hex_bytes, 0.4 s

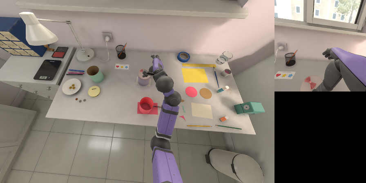R 70 481 386, -42 78 46, 41 -28 87, 93, tips 15 -23 115, 21 117 112, 4 118 115, -13 118 112, -28 113 90. Base. Camera 694, 0 92 40, 100 0 0

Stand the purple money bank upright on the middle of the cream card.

done
